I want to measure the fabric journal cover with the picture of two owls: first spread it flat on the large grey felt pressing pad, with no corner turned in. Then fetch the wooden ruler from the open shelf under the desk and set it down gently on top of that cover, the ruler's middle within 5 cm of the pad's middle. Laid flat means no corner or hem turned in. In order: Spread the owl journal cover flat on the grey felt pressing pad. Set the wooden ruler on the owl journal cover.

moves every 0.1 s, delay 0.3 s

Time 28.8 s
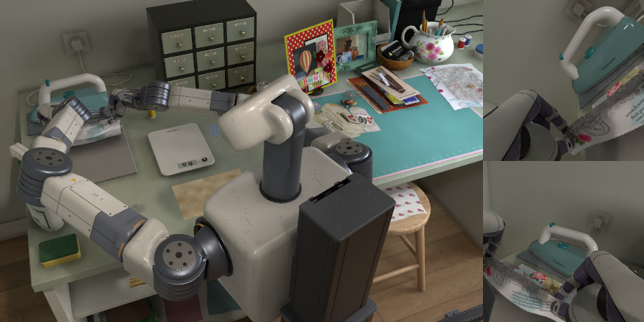C543 R397727549445583493449473582000t516535625i517550625m506545563r490542557l479541552e519704525 L359727533457590506546527415000t516461624i518445625m506455563r489457556l478458551e398672428

R506516485489498496500 L506516486488497496500r500501502l501500501
R506514486489498496500 L506514487489496496500i501506498m500500502
R506514487489499496500 L506513487489496496500
R506513488489499496500m500499501 L506513487489497496500
R505513487489498496500 L505513488489497497500e506501508
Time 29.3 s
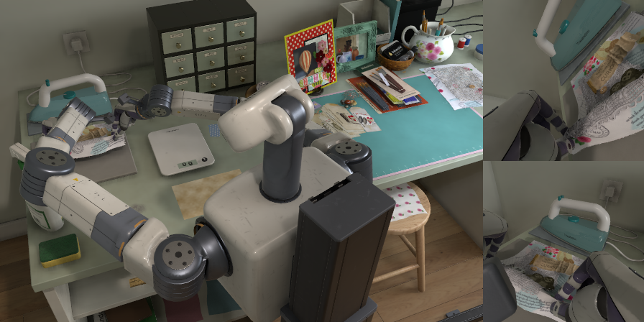C543 R401736540451583474446494584000t516534625i517549625m506545565r490542558l478541553e521707525 L363736524464592484552506415000t515462624i516445625m506455564r490457557l478459552e399673430

R505514487489498496500 L505514488490497497500
R504514489490499497500 L504514490490497497500
R502515496493500498500 L502515496493498497500
R499515504 L498515504
R497515508499500499500 L496514507
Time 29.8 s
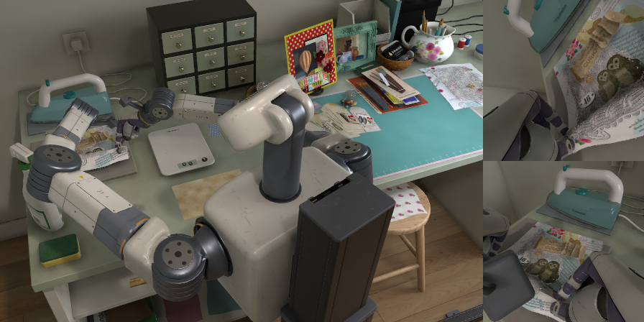C543 R404743534457580458444513582000t516534625i517549625m506544566r490542558l478541553e521710524 L366743517471590466557488419000t515462624i516445625m506455565r490458557l478459552e401674433

R497514507 L497514507
R498512504 L498512504
R500511501502500501500 L500511502501500501500
R500507501503500502500 L500506501503501502500
R499503503504500502500 L499503502504501502500
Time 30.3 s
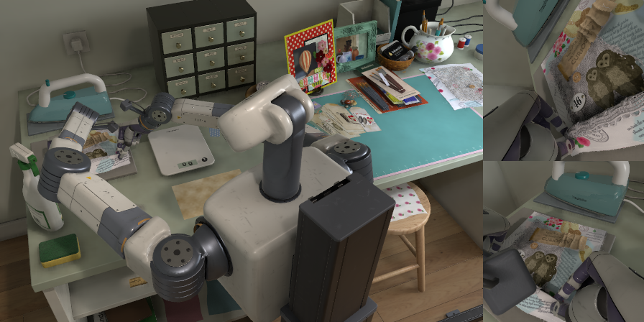C543 R403750535459579454444518581000t516534625i517549625m506544566r490542558l478541553e519712522 L365750519474588462558483420000t515462624i516445625m506455565r490458557l478459552e404680438

R498501504505501502500 L498502503505501502500t501492498i501507498
R497501505506501502500 L498502504505501502500t501490497i501508497m500500499
R498501505506501502500 L498502504505501502500t501488497i501509497r500499499l500500499
R498501504505501502500 L497502504506501502500t502487496i502511496m500500498
R498501504505501502500t500512496i502490496m500500499e502505499 L497502504506501502500t502486495i502512495
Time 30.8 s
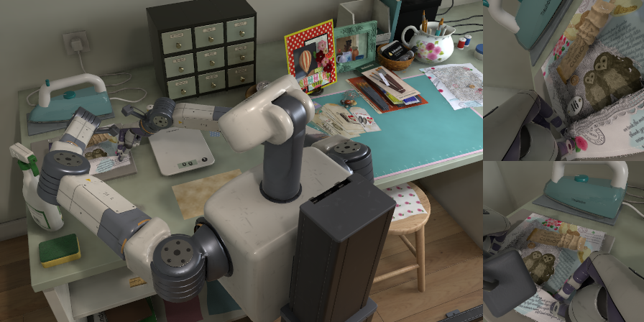C543 R403752536456580460445510583000t516534625i517549625m506544566r490542558l478541553e520714522 L365752520470590468557490419000t515462624i516446625m506455565r490458557l478459552e403681437

R498501505505501502500t500514496i502489496m500501499r500500499l500500499 L497502504505501502500t502485495i502513495r500500499
R498501505505501502500t500515495i502487495m500501498 L498502505505501502500e499497498
R498501505505501502500t500517494i502487494l500501499 L498502505505501502500
Rt500518494i503485493r500501499 L498502503
R499501502502500501500t500519494i503484493m500500499
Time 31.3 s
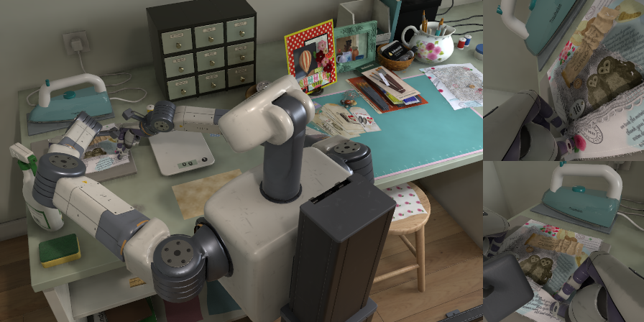C543 R402752538453582467445502584000t516534625i517548625m506545565r490542557l478541552e521715522 L364752522467591475556498417000t514462624i516445625m507455563r490457556l478459551e401681435

R499501501t499516495i501485494 L499502500501500500500
Rt500517494i503484493
Rt500518494i503484493
hold
Rl500500499
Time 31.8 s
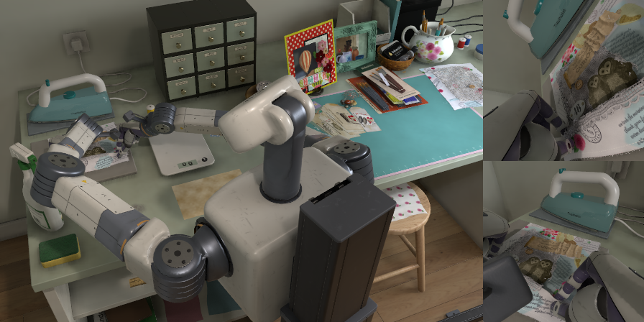C543 R401752539451582471446497584000t516535625i517548625m506545563r490543556l478542551e521716522 L364751523465591480555503417000t514461624i516445625m507455563r490457556l478459551e401680435

R500502498501500500500t500514495i502489495m500500501l500499500 L499502498501500501500t502490496i502510496m500500501r500500501l500500501
R502502495504501501500t499500498i499506500m500499505r499500503l501498503 L500502495504500502500t501504499i500496499m500499503r500501502l500500503
R503502492506501502500t499485499i498523501m500501507r500496506l501498506 L501502491506500503500t501519500i499481500m500501508r500502505l501502506
R503501490507501503500t499480500i498526501m500499509r500498505l501498507 L502501489507501503500t501523501i499477501m500501509r500502508l501502507
R503500489505501503500t498477500i498526499m500498505r500499503 L503500489506501502500t501525501i499480501
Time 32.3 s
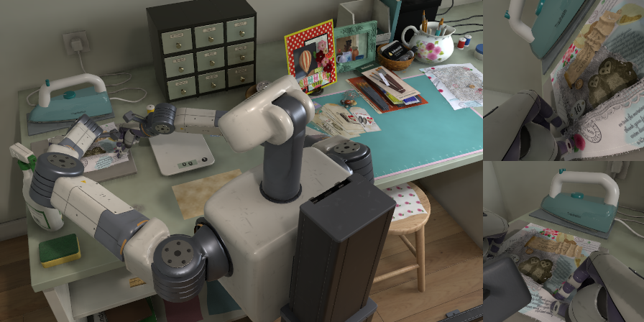C543 R402752539450582473446495584000t516535625i517550625m506545564r490543557l478541552e522716522 L364751523464591482555505417000t515461624i516444625m507455564r490457557l478459552e400679433

R503501489t498481500i499512499m500499504r500500502 L503501490t501520500i500492500m500501504r500501505l501501503
R502501490t497485499m500500502r500500502l500500502 L503502490t501515499m500500502r500500502
R502502490r500500502 L503503490t502512500
R502502490r500500502 L503503490t502508500
R502502490t497495500r500500502 L502503490
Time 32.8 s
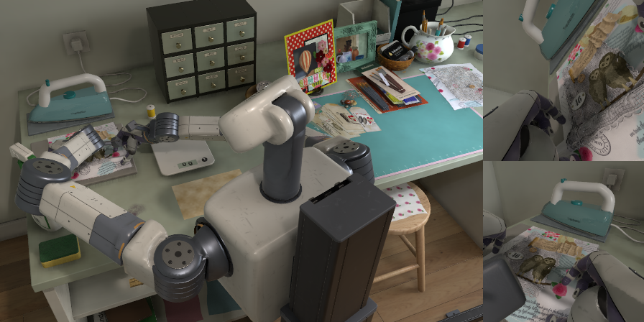C543 R403751534447582479448488584032t517514624i515579625m506543573r490541563l478539559e525719523 L365751518461591489554513417032t514487624i515422626m507457574r490460566l479461559e396677426

R502502490t497497501 L502503490t503504501
R502502490t497498501 L502503490t503503501e494504490
R502502492t497499501 L502503492t503502501e494507490
L501503495t503502501
Rt497498500 Lt502502501
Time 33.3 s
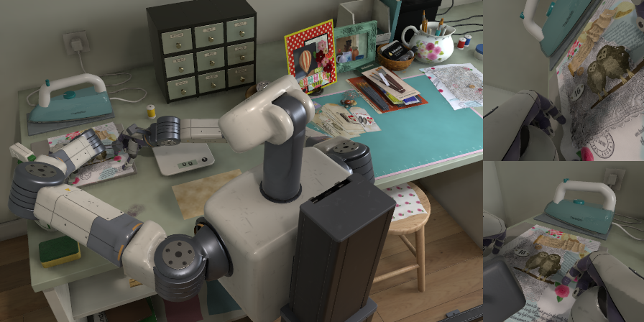C543 R405751531447582479448488584035t516511624i515579625m506544574r490541566l478539560e526720523 L366751514461591489554513417035t514489624i515422626m507456574r490460566l479461560e394676423

Lt502502501
Rt497498500 Lt502502500
R499500499t497489500i500508500 L499501499t502511500i499491500
R499489499t497484500i500511501 L499490499t502515499i499489500
R500477499501500500500t497483499i500509500 L500479499t502516499
R505466499502500498500t500491499 L504472496500501499500t500507499i500496500
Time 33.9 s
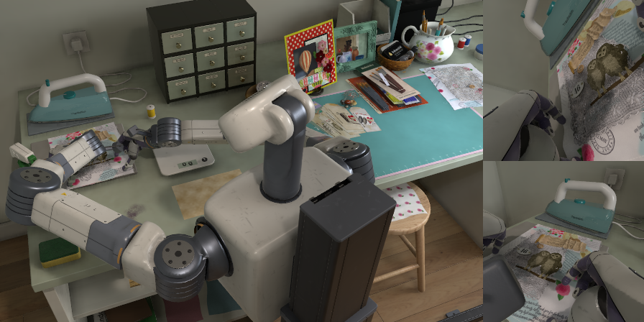C543 R405751529447582479448488584032t515514624i515579625m506544574r490541566l478539560e527720523 L367751513461591489554513417033t515487625i515422626m507456574r490460566l479461560e393677421

R513464499502499496500t502502500 L510474492500502498500t498498500
R521463500502499493500t502506501 L516481487501503496500t498494501e496484484
R529465499503498491500 L522489483501504495500e495486480
R535466499505498488500t501503500 L527495478500504494500e493492476
R540467498505498487500 L530499475500505493500t500499500e492497473
